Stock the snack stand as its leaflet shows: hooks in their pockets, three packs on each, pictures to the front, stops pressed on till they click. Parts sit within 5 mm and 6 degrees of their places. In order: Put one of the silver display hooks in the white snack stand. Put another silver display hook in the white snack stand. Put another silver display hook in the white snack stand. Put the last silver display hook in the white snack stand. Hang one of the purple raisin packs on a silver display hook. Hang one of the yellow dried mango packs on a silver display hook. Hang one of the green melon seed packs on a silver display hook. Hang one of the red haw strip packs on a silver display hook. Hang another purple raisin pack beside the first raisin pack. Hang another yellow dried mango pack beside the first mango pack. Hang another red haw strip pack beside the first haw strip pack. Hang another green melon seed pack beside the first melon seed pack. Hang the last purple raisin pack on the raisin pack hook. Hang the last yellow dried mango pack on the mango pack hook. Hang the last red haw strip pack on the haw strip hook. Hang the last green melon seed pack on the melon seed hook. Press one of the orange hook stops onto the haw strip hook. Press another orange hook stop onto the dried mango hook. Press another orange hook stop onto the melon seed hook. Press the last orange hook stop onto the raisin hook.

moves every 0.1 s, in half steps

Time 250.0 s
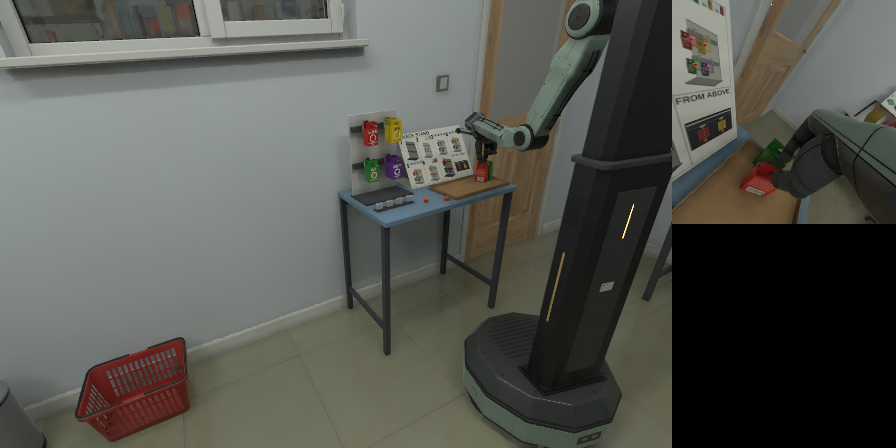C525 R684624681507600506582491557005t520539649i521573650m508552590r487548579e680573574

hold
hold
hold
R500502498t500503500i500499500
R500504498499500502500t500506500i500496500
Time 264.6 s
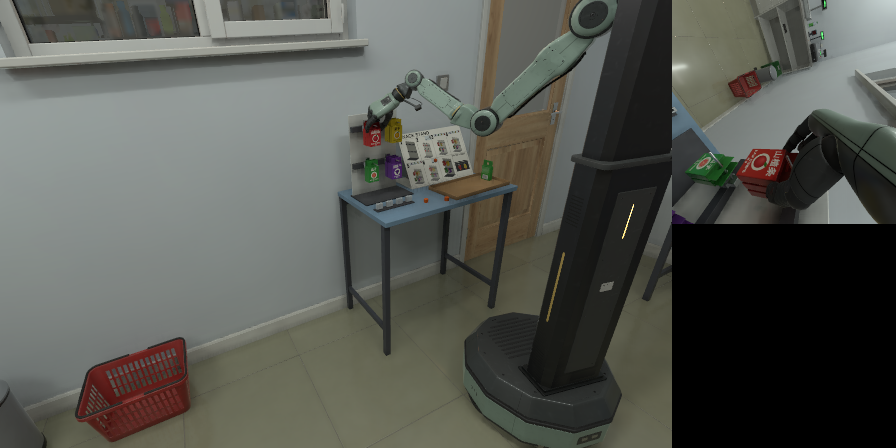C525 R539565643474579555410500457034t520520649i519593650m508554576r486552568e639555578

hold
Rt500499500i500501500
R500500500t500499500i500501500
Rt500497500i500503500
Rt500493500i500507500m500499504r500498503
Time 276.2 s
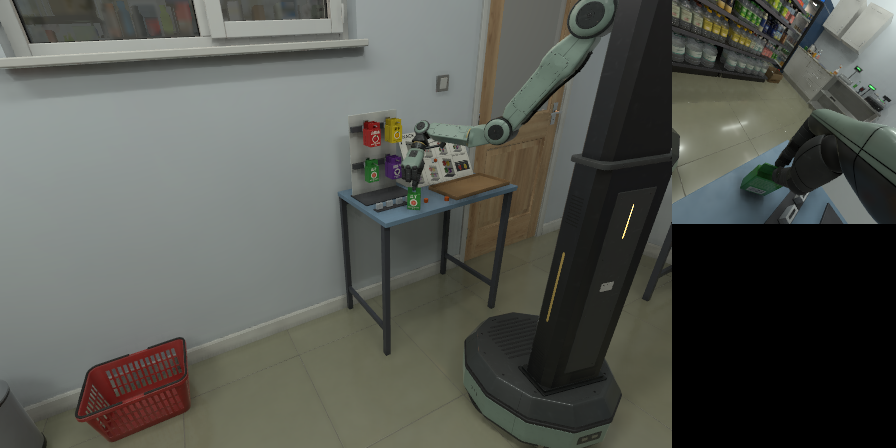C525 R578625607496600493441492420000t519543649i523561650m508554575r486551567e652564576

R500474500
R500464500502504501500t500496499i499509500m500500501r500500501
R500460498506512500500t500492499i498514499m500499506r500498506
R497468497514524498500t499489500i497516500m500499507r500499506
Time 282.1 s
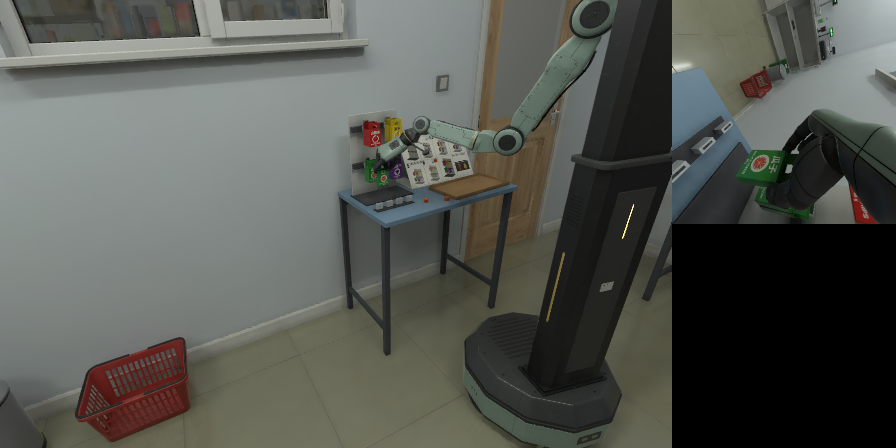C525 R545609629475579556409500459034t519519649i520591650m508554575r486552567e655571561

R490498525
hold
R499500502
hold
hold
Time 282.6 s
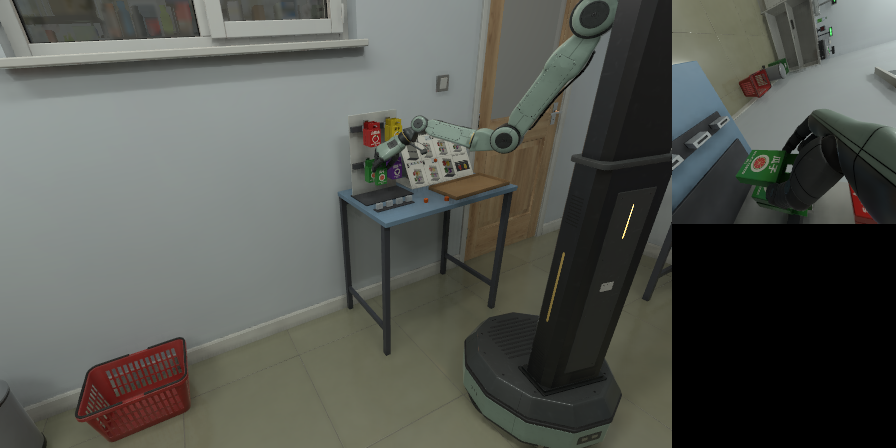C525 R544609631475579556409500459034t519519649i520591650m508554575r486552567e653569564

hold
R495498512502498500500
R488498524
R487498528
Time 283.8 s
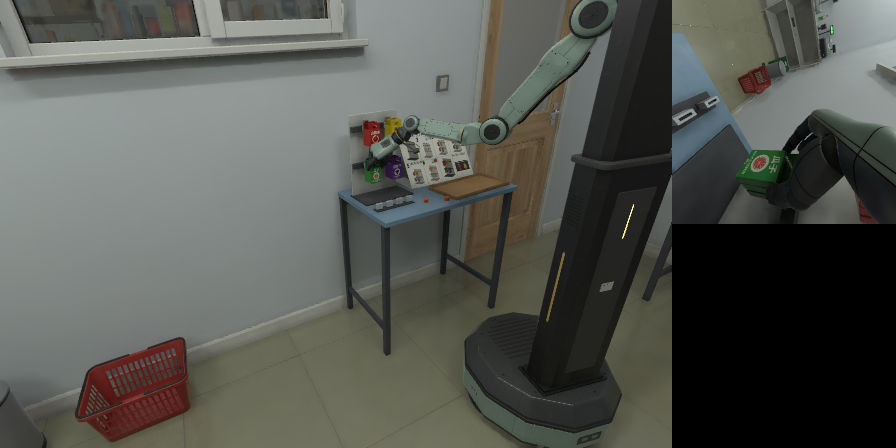C525 R539610642474579556409500458034t519519649i520591650m508554575r486552567e646563572

hold
R501500498t501508499i501492499
R501498498t500503500i500497500
Rt500499500i500501500
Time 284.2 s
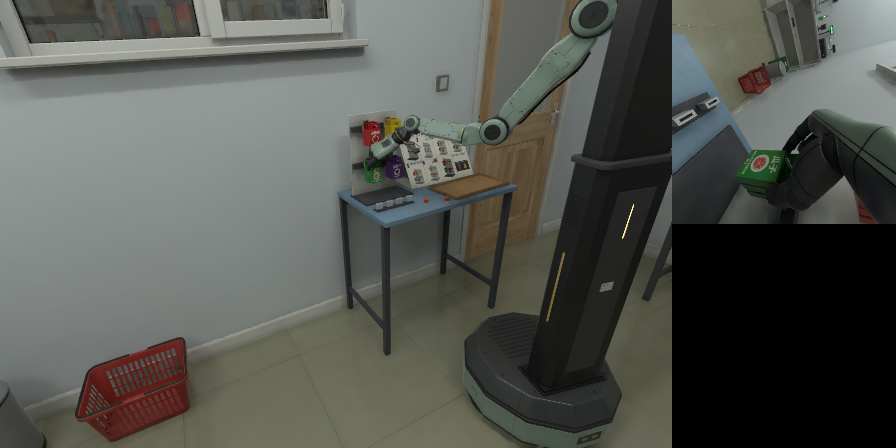C525 R539610642474579556409500458035t519518649i520591650m508554575r486552567e646563572

hold
Rt500499500i500501500
Rt500499500i500501500
Rt500497500i500503500
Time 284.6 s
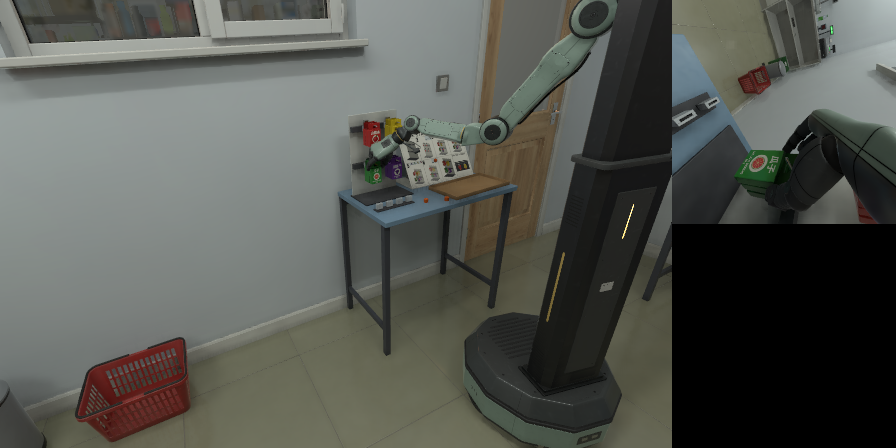C525 R539610642474579556409500458038t519517649i519593650m508554575r486552567e646563572

Rt500494500i500507500m500499504r500499504
Rt500491500i500509500m500499507r500499506
Rt500492500i500509500m500501508r500499506
Rt500496500m500500507r500499507
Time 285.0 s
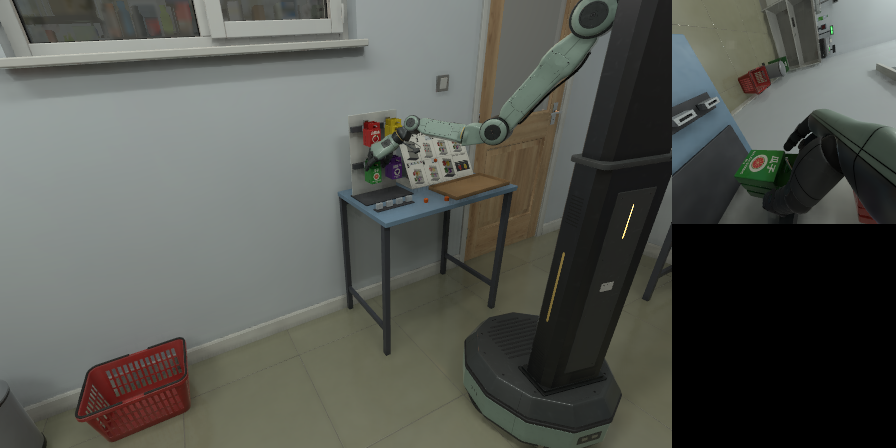C525 R539610642474579556409500458051t519508649i519603650m508553583r486550573e646563572

R501496498t500503500i500498500m500500508r500498507
R507480486t500508500i500493500
R514468474498500500500t500511500i500490500r500499503
R521472462496506499500t500510500i500490500
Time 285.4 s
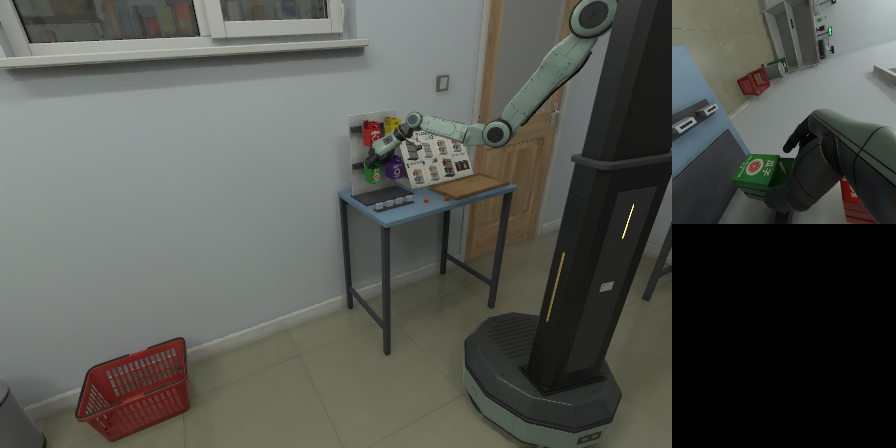C525 R541605638475579556409500459039t519516649i519596650m508553590r486548579e648565570

R530490455491514498500t500510500i500489500
R546530461481528499500t500509500i500489500
R563562473475542498500t500509500i500494500
R582564483471550499500t500503500i500495500
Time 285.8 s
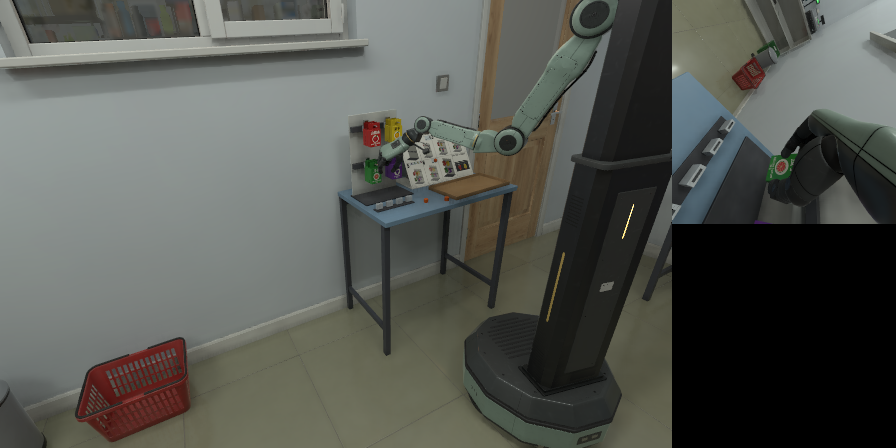C525 R554613630489587547401496483023t519527649i520585650m508553590r486548580e656571562

R597548492471552501500t500504500
R604536496472554503500t501503499i501494499m500500499r500500499
R606532495472554503500t500502500i500499500m499500500r501500500
R604532496473552501500r500500501
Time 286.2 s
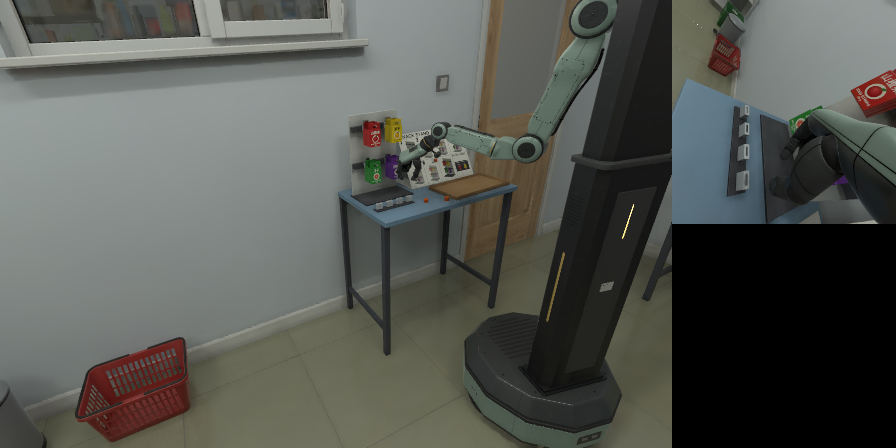C525 R578622628502596528403494525018t519530649i520581650m508553589r487548579e669577553

R598536497475550500500r500500501
R586542498480546501500
R569546497484536500500
R545548497489522499500
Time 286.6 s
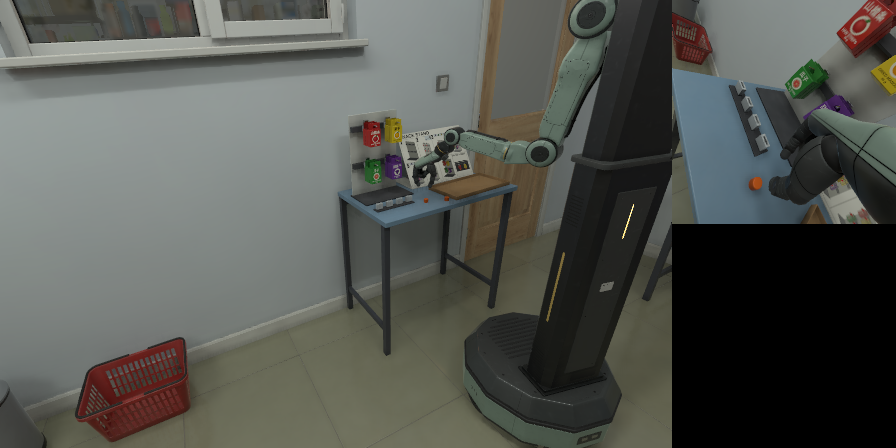C525 R595631626506599512416499554019t519529649i520583650m508553589r487548580e679580546

R522548498496512499500
R508542500
R500530500
R500514500
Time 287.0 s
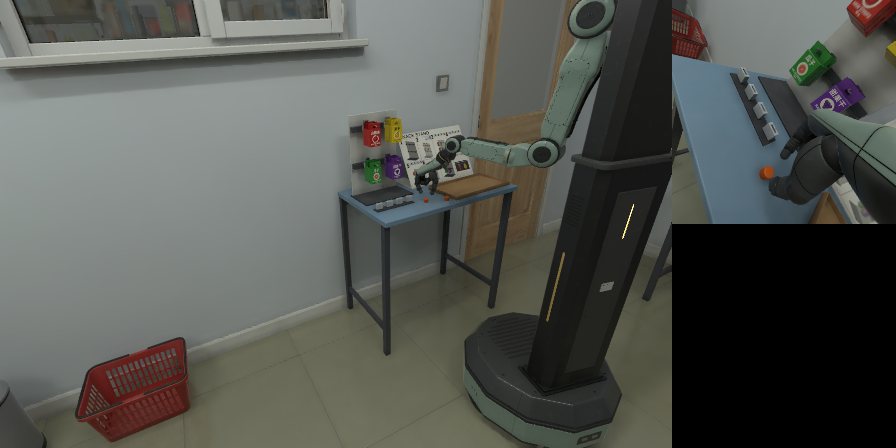C525 R597640626507599511418500557019t519529649i520583650m508553589r487548580e680580545

R500504500500500500500
hold
hold
hold
R500514498
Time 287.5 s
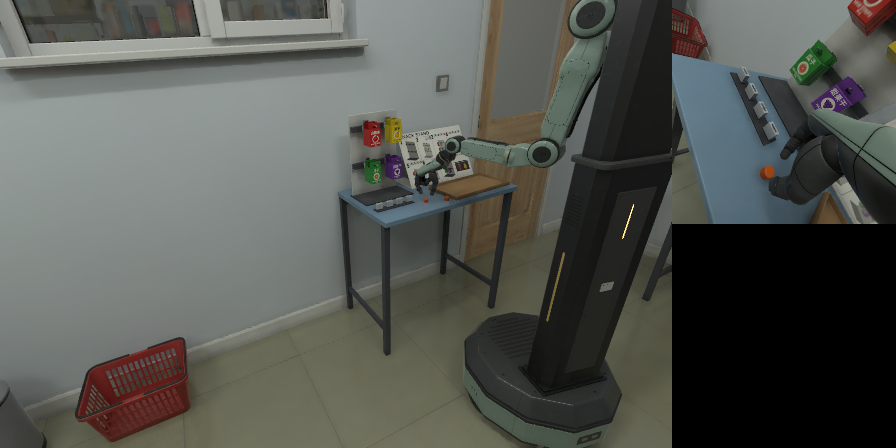C525 R597640626507599511418500557019t519529649i520583650m508553589r487548580e680580545

R501528498
R501530498
R500526500
R500522500
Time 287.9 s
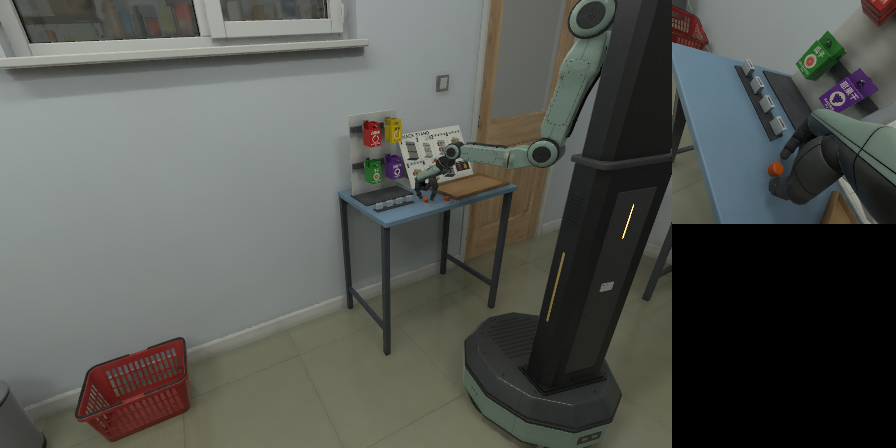C525 R597647626507599510418500557019t519529649i520583650m508553589r487548580e680580545

R500516500
R500508500
R500502500
hold
hold
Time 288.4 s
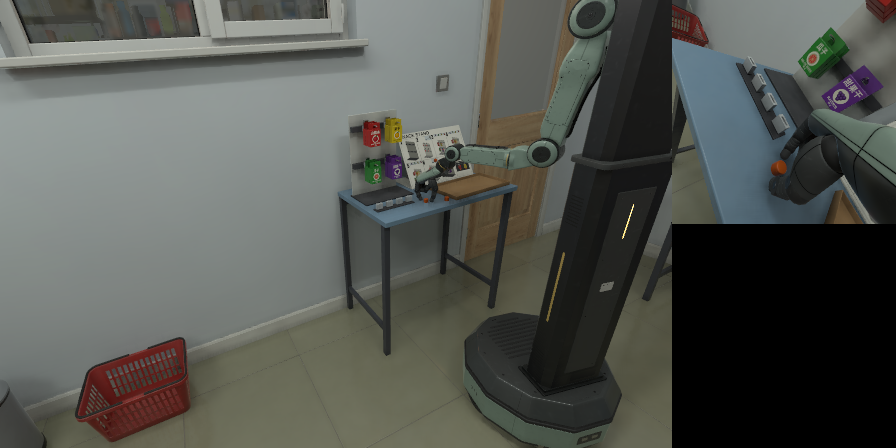C525 R597648626507599511418500557019t519529649i520583650m508553589r487548580e680580546

R501502498t500506500i500495500
R501504498501502498500t500507500i500493500
Rt500507500i501493500
R500502500500500500500t500506499i501492499
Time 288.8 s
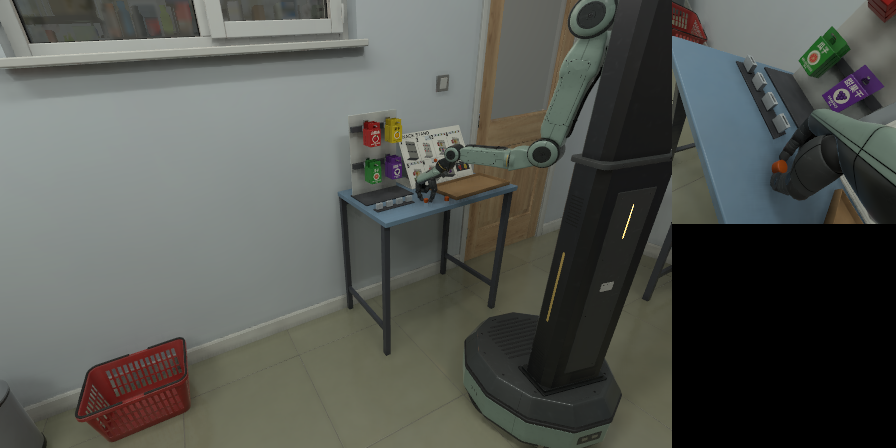C525 R597648626508599511418500558010t519536649i521577651m507553589r487548580e680580545

Rt500506499i501493499
Rt500501499i500498499
Rt501506498i501493498m500500499r500500499
Rt502512496i502488496m501500496r500500496
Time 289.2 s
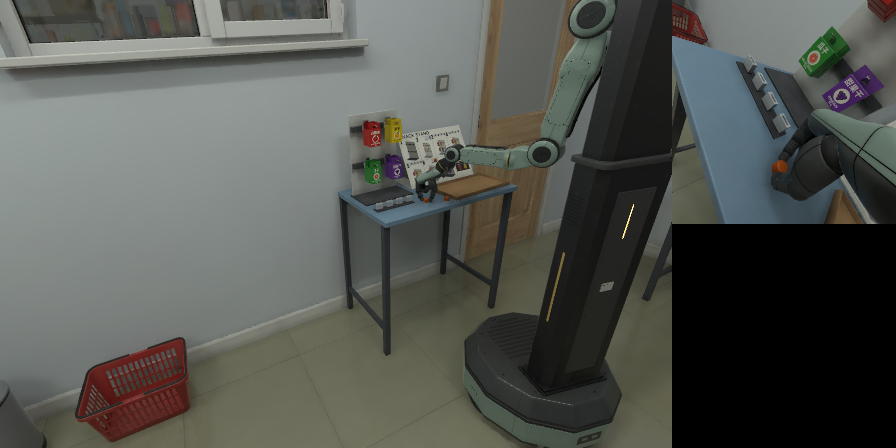C525 R597649626508599511418500557007t519538648i521574650m508553589r487548580e680580545

Rt502516495i503484495
Rt502515496m500500496r500500496
R500498500m500500496r500500497
R500480500m500500496r500500497
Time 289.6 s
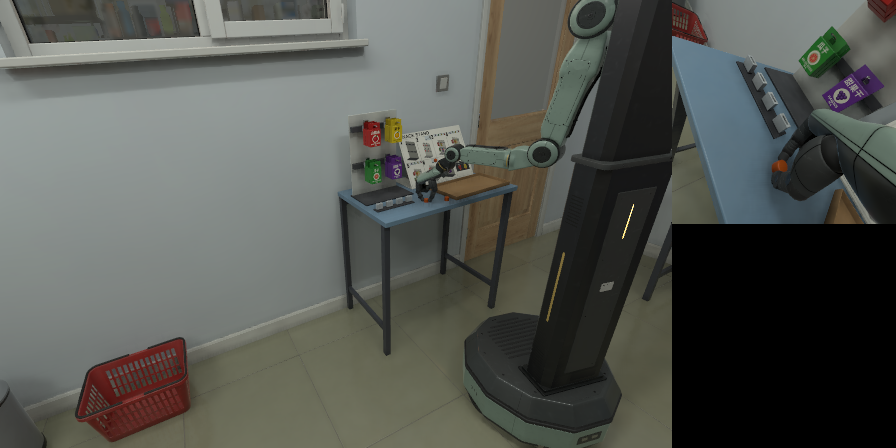C525 R597648626508599511418500557006t519538648i522573650m508553584r487549575e680580545

R500458500m500500496r500500497
R498438500m500500496r500501497
R496424499504502501500
R480410493518504508500m500500497r500501497
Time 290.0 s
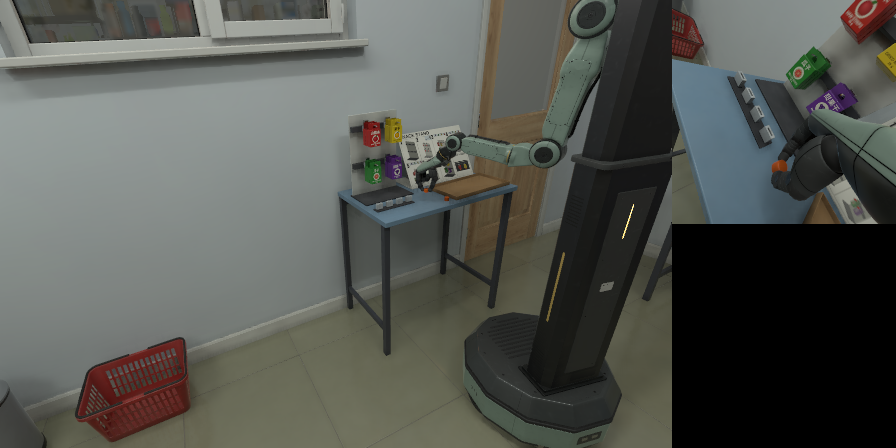C525 R596633626506599515419497558006t519538648i522573650m508553579r487549571e681580544

R463404485530506513500m500500497r500501497
R454412481537506517500
R450424482542506518500
R452434483542506518500m500501499r500501498
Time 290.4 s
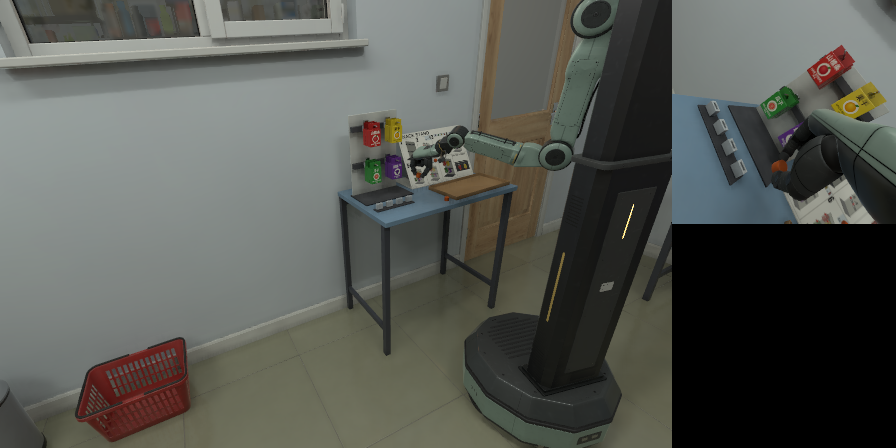C525 R586614623496591542424470557006t519538648i522573650m508553577r487550569e685581539

R457440484540504519500
R459446486536502518500
R459448486536500518500
R462448487533500516500
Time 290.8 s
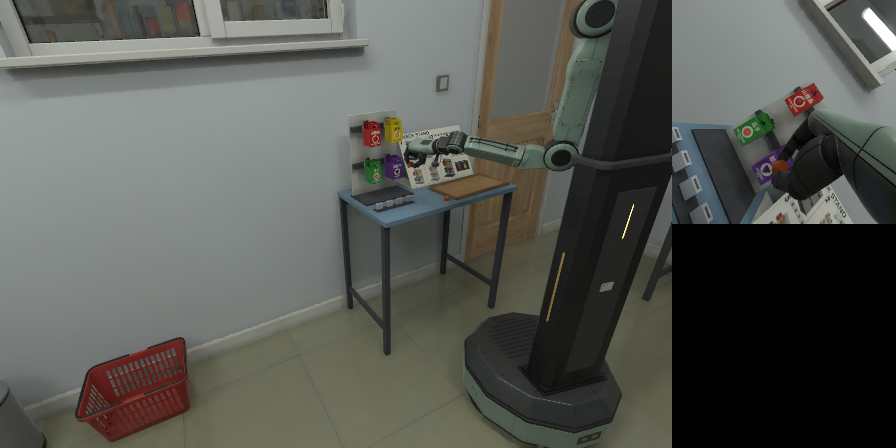C525 R577601621486575565431446547006t519538648i522573650m508554576r487551567e687581537

R464452487533500516500
R464452489533500516500
R464452489531500517500
R465450491531500517500
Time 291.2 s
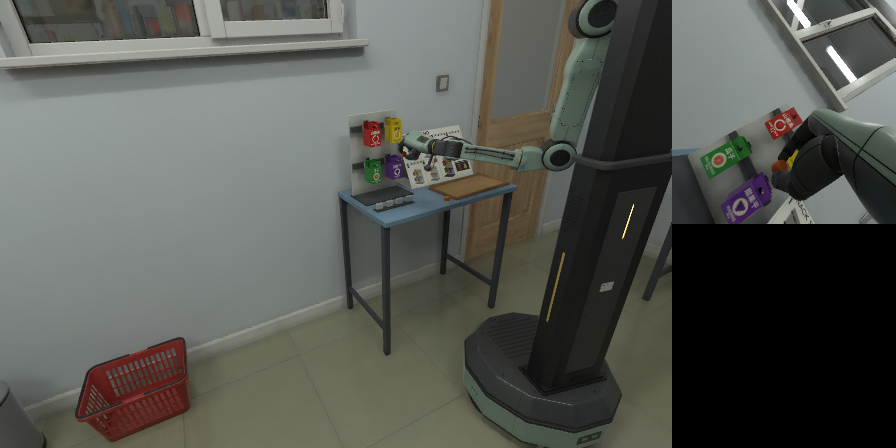C525 R569589619478554581439428532006t519538648i522573650m508554576r487551567e685581537

R467454492531500515500t503515496i501486496r500501500
R467454492533500514500
R465452493533500514500
R464452495533498516500
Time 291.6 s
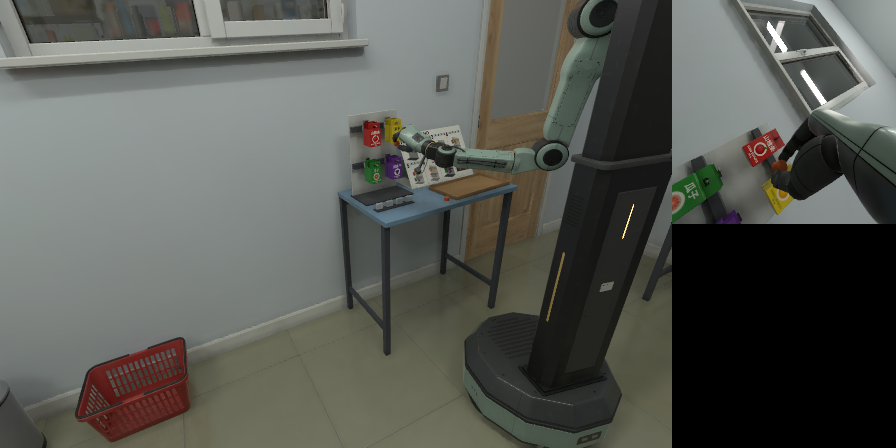C525 R561577618473530592448415513006t520539648i521574650m508554576r487552567e679580538

R464452497533498516500
R461452502533498516500
R456450515536498518500
R456456528531498517500
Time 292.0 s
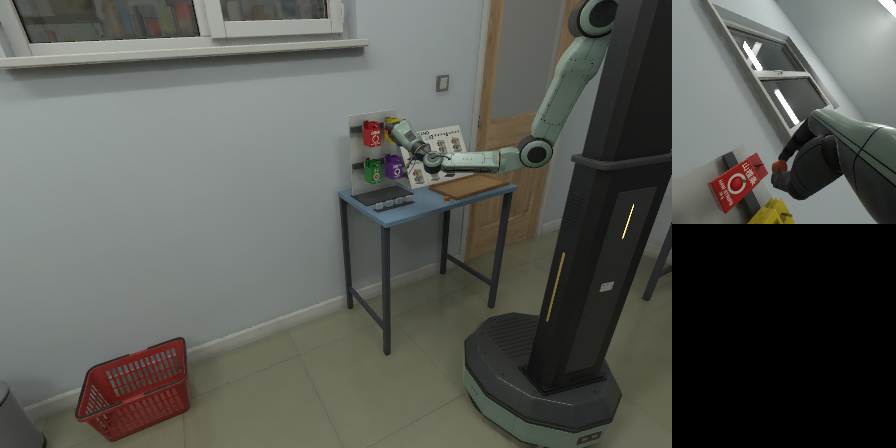C525 R551565620470502595460409489006t520539648i521574650m508554576r487552567e667578542

R462474537519498510500
R472490542509498504500
R483496537
R490498525
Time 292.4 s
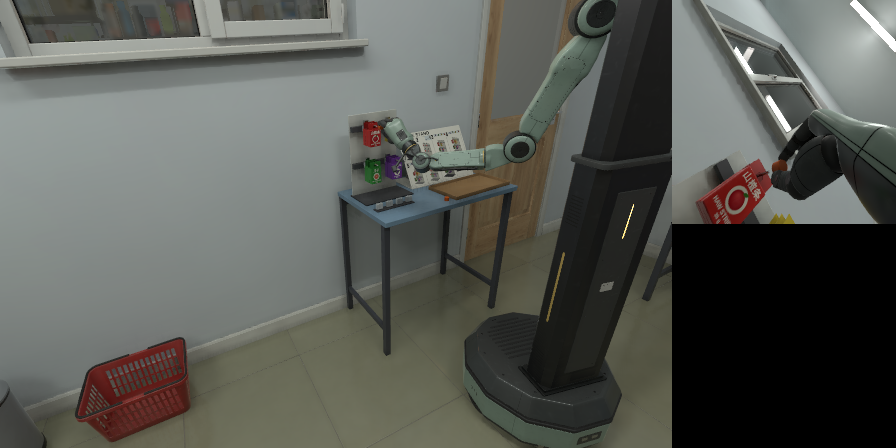C525 R546562628469494595463409483006t520539648i521574650m508554576r487552567e657574548

hold
R499500502
hold
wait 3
R499498504
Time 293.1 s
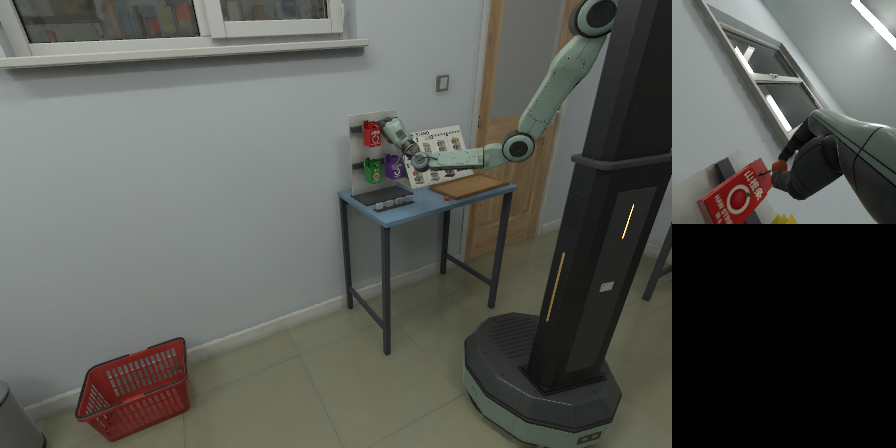C525 R545562629469495595463409483006t520539648i521574650m508554576r487552567e656574549

R496498507
R496498509500502500500
R496500509
R496500509
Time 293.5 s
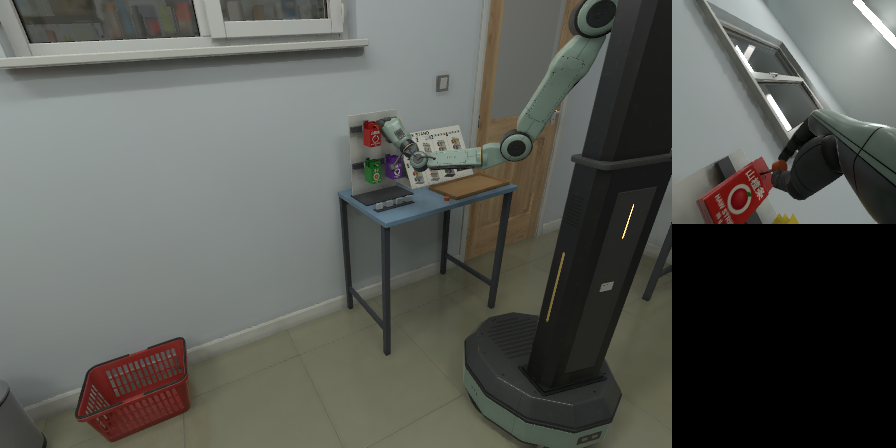C525 R544562631470495595463409483006t520539648i521574650m508554576r487552567e654573550

R496498509
R496498509
R496500509
R498500509
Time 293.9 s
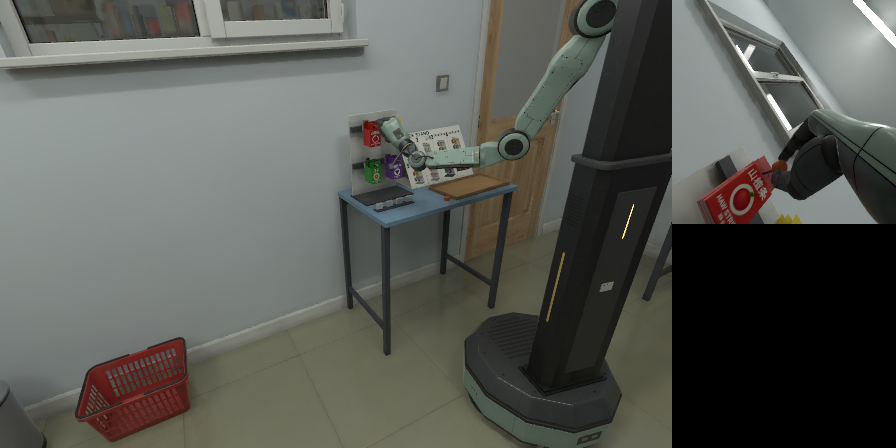C525 R543562633470494595463409483006t520539648i521574650m508554576r487552567e653572551

R498500509
R495500514
R495500514
R496500509
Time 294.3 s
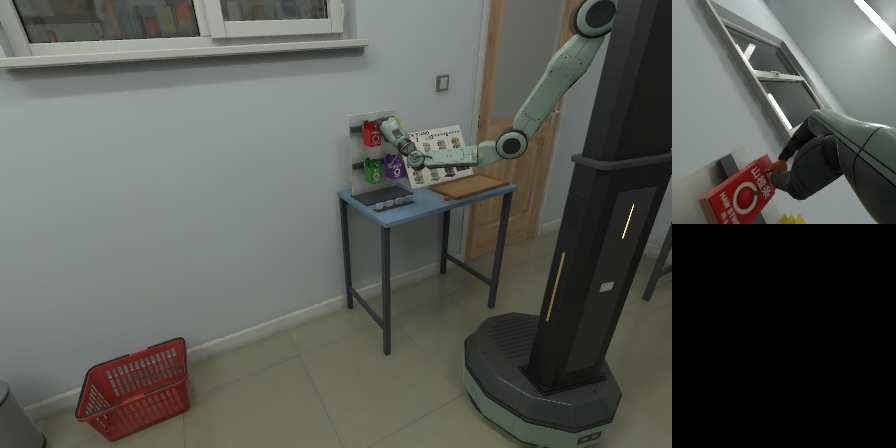C525 R543562635470495595463409483006t520539648i521574650m508554576r487552567e651572553

R497500505
hold
hold
hold
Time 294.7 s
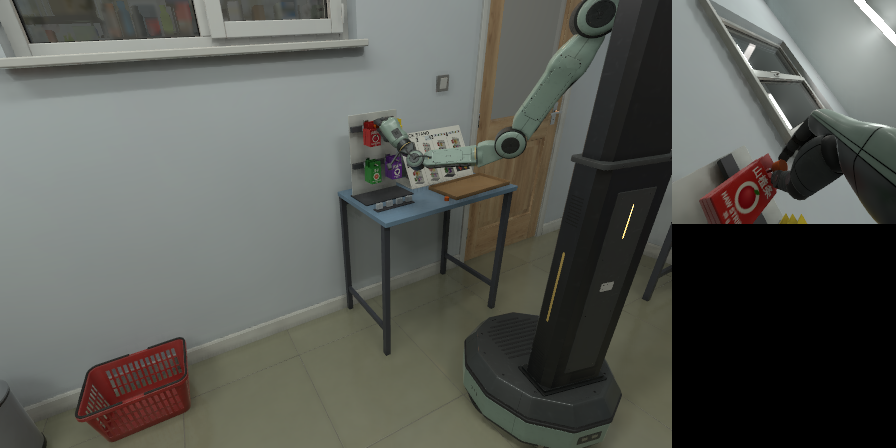C525 R542562636470495595463409483006t520539648i521574650m508554576r487552567e651571553

hold
R502500500t502514496i503485495
R501500498
R501500498
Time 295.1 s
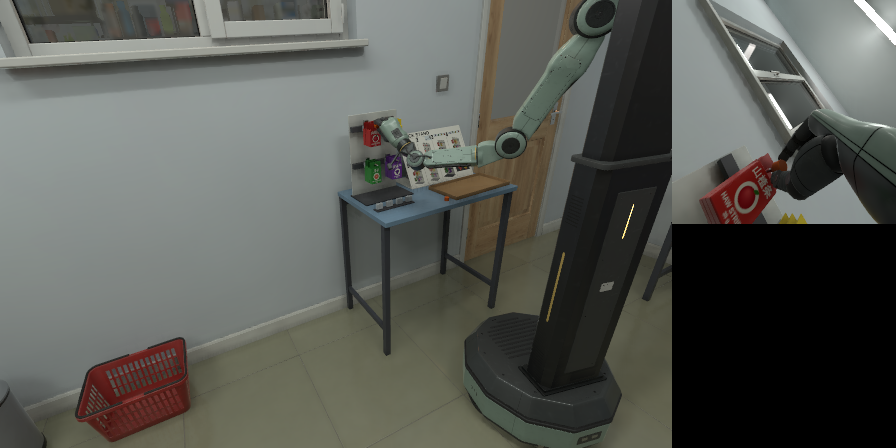C525 R542562636470495595463409483006t520538648i522573650m508554576r487552567e651571553

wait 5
R501498498
hold
R501500498
hold
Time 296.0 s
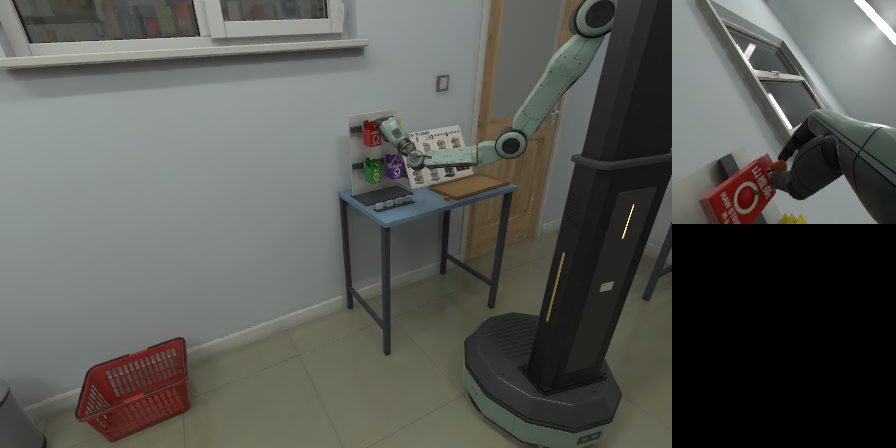C525 R543562635470495595463409483007t520538649i522573650m508554576r487552567e651572553

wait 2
Rt501507498i501493498
R500498500t499500500i500499500
Rt500499500i500501500
R503500495
R510500477t500500499i500501500
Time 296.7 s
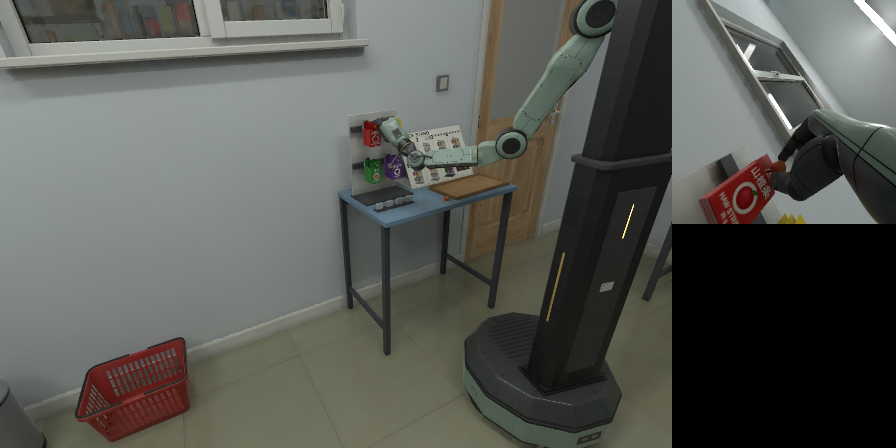C525 R543562634470495595463409483010t520536649i522575650m508554576r487552567e652572552

R520504458498500500500t500500499i500501500
R537516453487504499500t500496500i499505500m500500501r500499501
R555532457477508498500t500493501i499507500m500499506r500498506
R565544471468512498500t499494501i498506500m500500507r500496508
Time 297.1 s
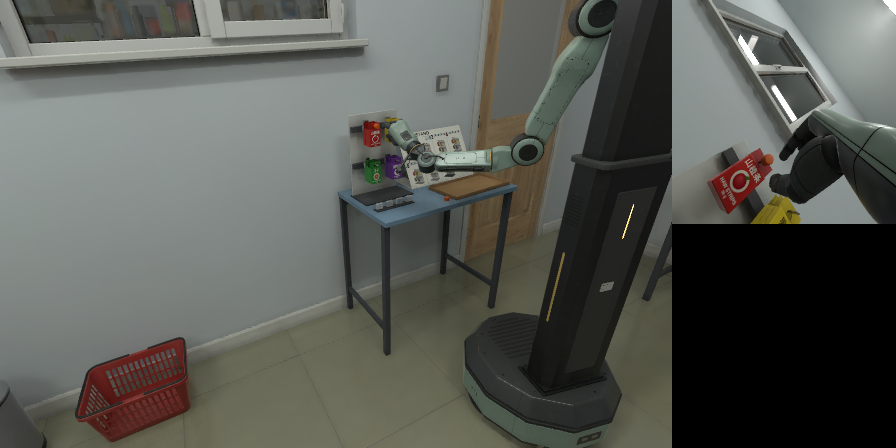C525 R553567625474508596461408497016t520532649i521580650m508553579r487550570e662576545

R567552487462514497500m500500507r500498509
R567556495460514496500m500501505r500499506
R568556501458514496500r500500504
R569556503458514496500m500500503r500500503
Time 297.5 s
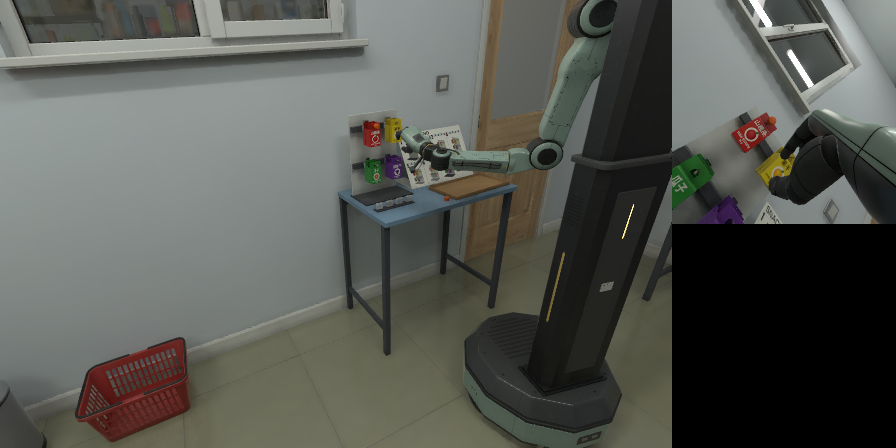C525 R568581624484538591460413529020t520530649i520582650m508554585r487548578e675580540

R572558506455516495500
R574560508453516494500m499500502
R576562507451516494500m499500502
R579566511449516495500
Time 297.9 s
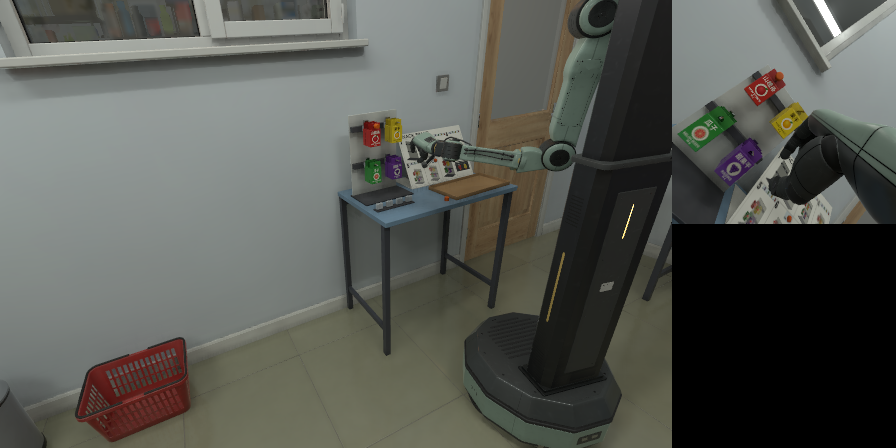C525 R586596625496569572462432563020t520530649i520583650m508554588r487549580e684581537

R584568512447516493500m500499501
R585570511447518493500m500499501
R585572509445518494500m500499501
R585574509444516492500
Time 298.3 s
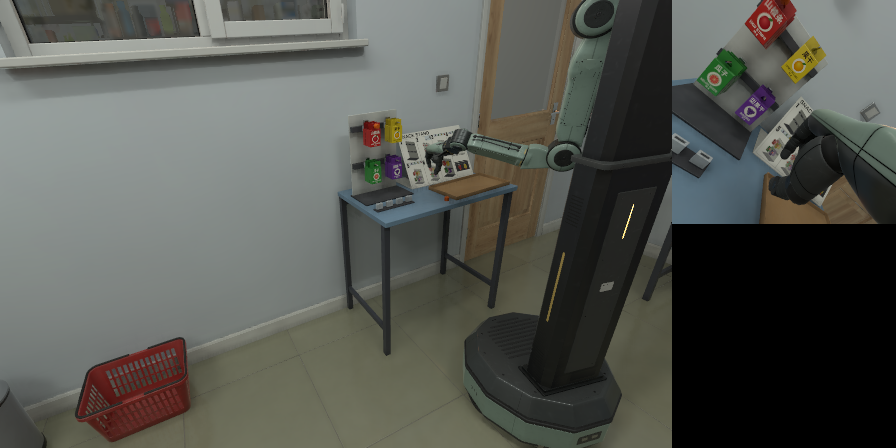C525 R606614626507592538469466589019t520529649i520583650m508552589r487549580e689581536

R583576510447514493500
R570574509455512495500
R555570506466510494500
R534564504478508495500
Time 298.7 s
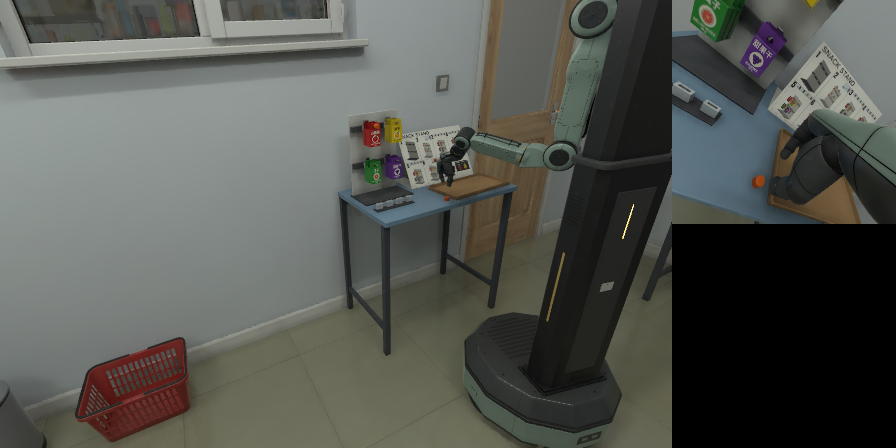C525 R620630626512599506476497597019t519530649i520583650m508552589r487549580e689581536

R517558502487504499500
R508546500
R504530499
R500516500
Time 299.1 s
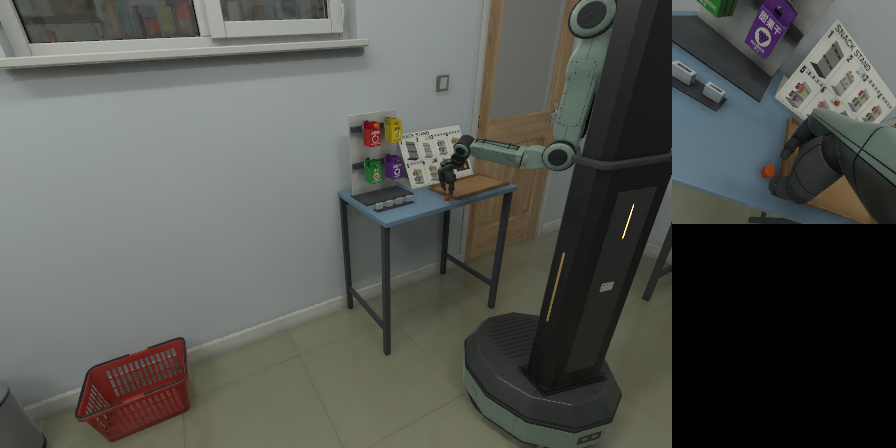C525 R622640626512599502477501597019t519530649i520583650m508552589r487549580e689581537

hold
hold
R500498500
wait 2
R500502500
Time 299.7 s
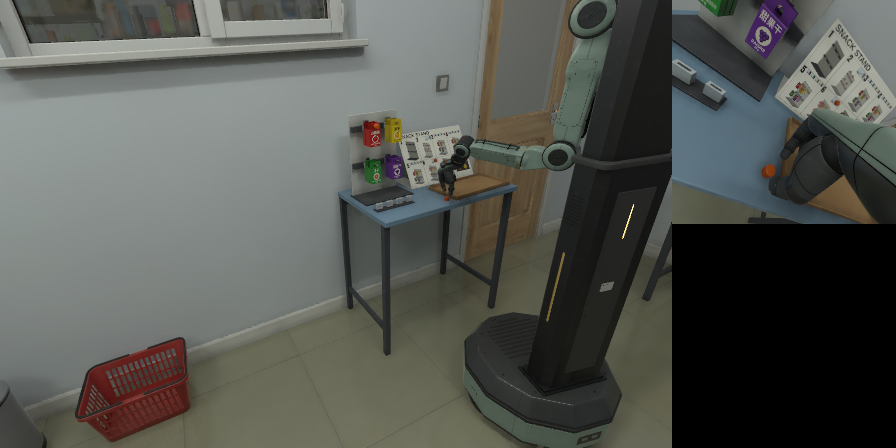C525 R622640626512599503477500597019t519530649i520583650m508552589r487549580e689581537

R500514502
R501526504501500498500
R500530502
R500528500
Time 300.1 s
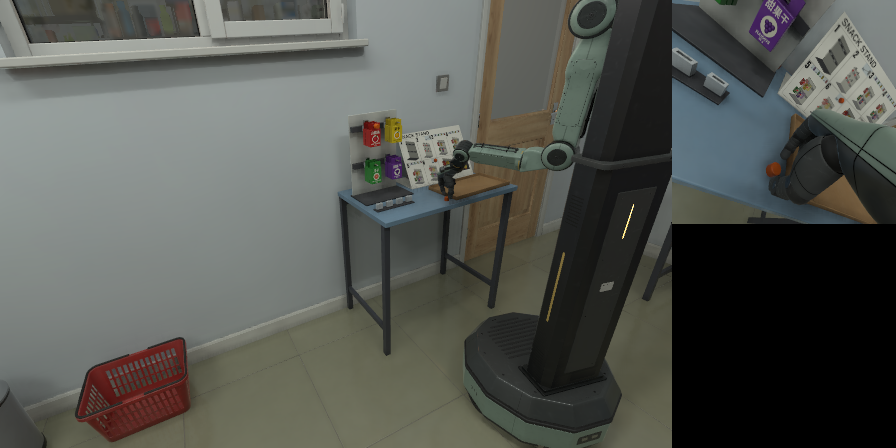C525 R622645626513599503477500597019t519530649i520583650m508552589r487549580e688581537

R500522500
R500516500
R500510500
hold
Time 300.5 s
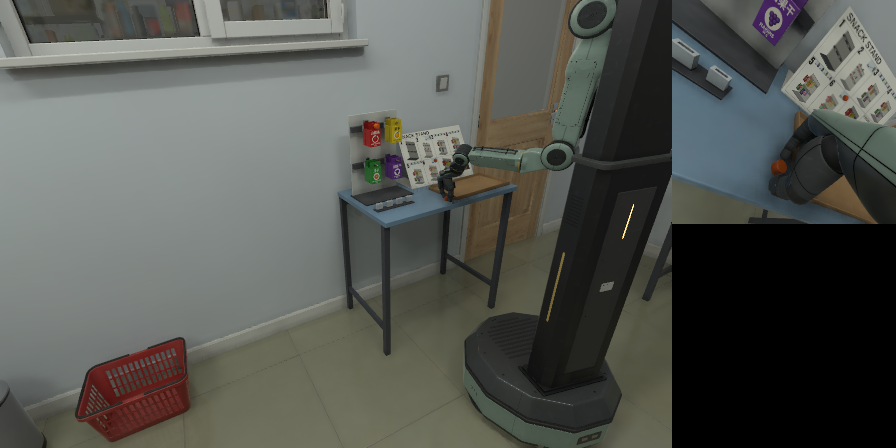C525 R622648626513599503477500597019t519530649i520583650m508552589r487549580e688581538

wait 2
Rt500505500i500496500
R500502500499500502500t500507500i501494500
Ri501494500
R500500500t500506500i501494500
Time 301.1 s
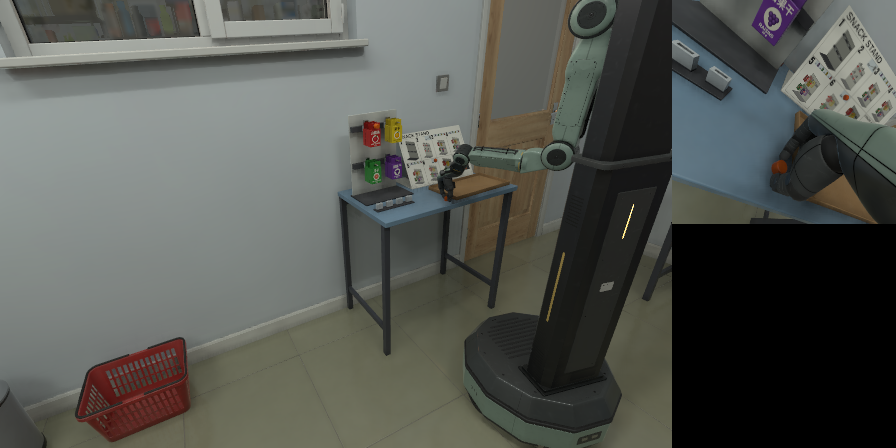C525 R622648626512599503477500597011t520535649i521578650m508552589r487549580e688581537

Rt500505500i500494500
Rt500506500i500494500
Rt500504499i500495499
Rt501509497i502490497m500500497r500500497
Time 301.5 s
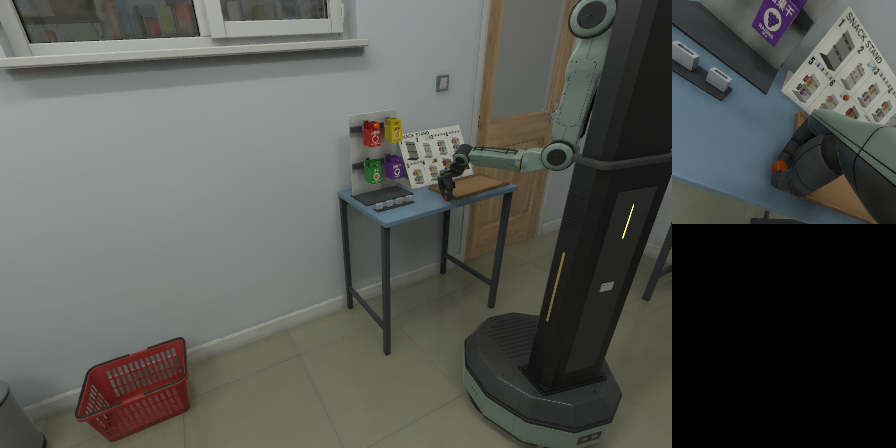C525 R622648626512599503477500597007t519538650i521575651m508552589r487549580e688581537

Rt502515494i503485494m500500496r500500496
Rt502516495i503485495
Rt501518495i502484495m500500496r500500497
Rm500500496r500500497
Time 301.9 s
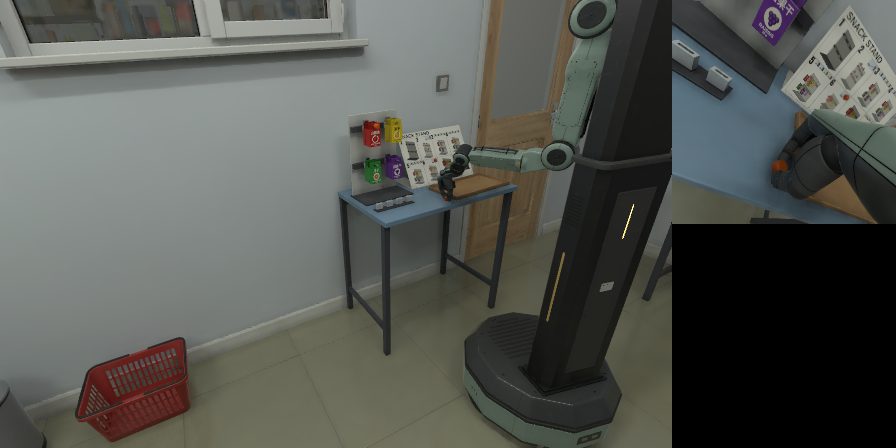C525 R622649626512599503477500597005t519539649i522573650m508552585r487549576e688581537

Rt502517495r500500497
R499500502m500500496r500500497
Rm500500496r500501497
hold
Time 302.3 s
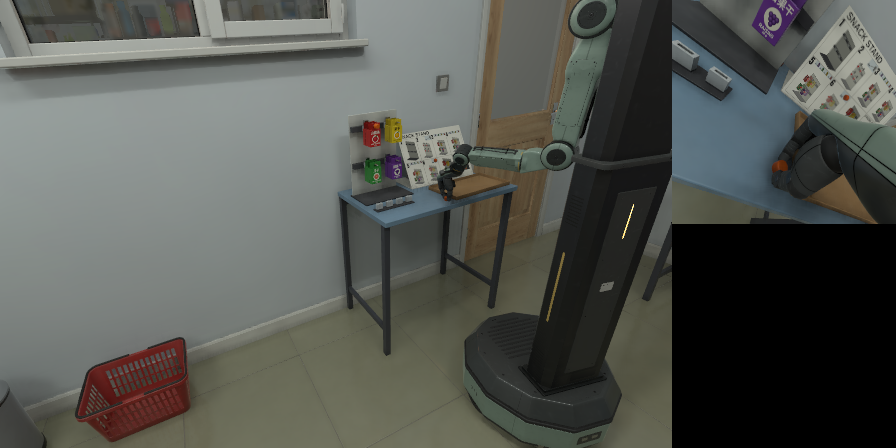C525 R622649627512599503477500597005t519539649i521573650m508553580r487549572e688581538

Rm500500497r500501497
hold
R500490500m500501498r500501497
R500470500
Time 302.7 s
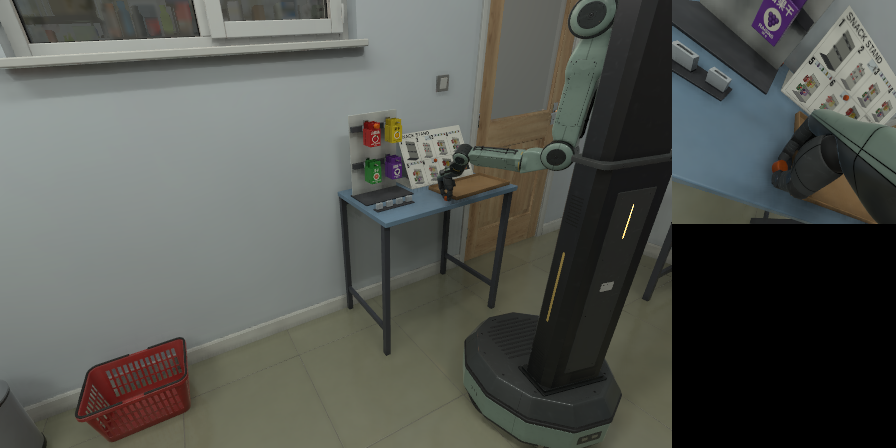C525 R622648627512599503477500597005t519539649i521573650m508553577r487550569e688581538

R500448498502500500500
R500430498
R489416499513498503500
R470404497531496507500
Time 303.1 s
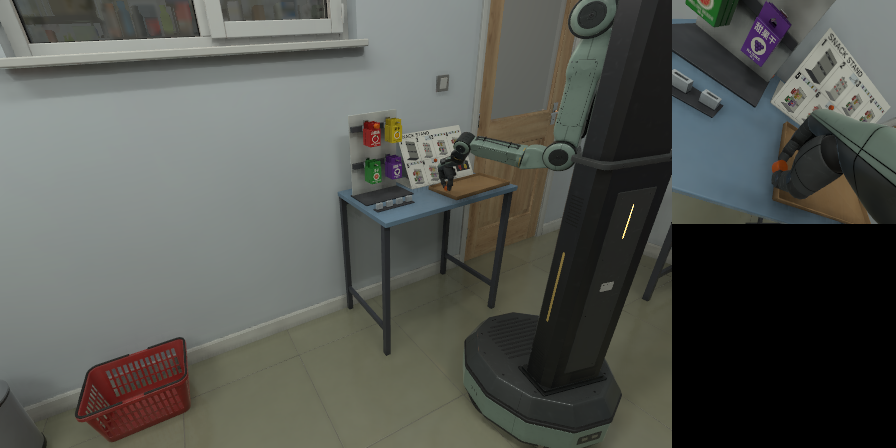C525 R621633627511599508477495597006t519539649i521573650m508554576r487551567e689581536

R455400493546494509500
R447406493554492511500
R447414495557490512500
R449422495554488511500
